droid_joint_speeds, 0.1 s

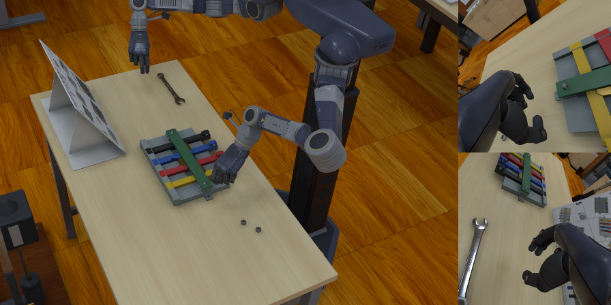R joints 76 64 -71 64 96 -91 -85, 444 -439 972, 0 0 -100, 36 93 0, 35, tips 14 22 124, 24 71 125, 7 71 126, -10 40 66, -22 39 59. L joints 50 79 -121 120 26 -78 107, 415 186 935, 0 0 -100, -95 -31 0, 18, tips 17 -23 107, 17 -68 107, 6 -43 74, -10 -40 66, -21 -39 59. Torso joints 664. Base. Camera 1056 1321 2307, -36 -63 -69, -89 45 5

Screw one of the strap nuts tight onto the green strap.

[0.00, -0.01, -0.01, -0.01, -0.01, 0.01, -0.01, 0.64, 0.000, 0.000, 0.000, 0.000, 0.000, 0.000, 0.000, 0.000, 0.000, 0.000, 0.000, 0.000, 0.000, 0.000, 0.000, 0.73, 0.19, -0.27, 0.17, -0.18, 0.33, 0.06, 0.80, -0.001, -0.037, 0.000, 0.000, 0.000, 0.000, 0.000, 0.000, 0.000, 0.000, 0.000, 0.000, 0.000, 0.000, 0.000, 0.007, 0.000, 0.000, 0.00]
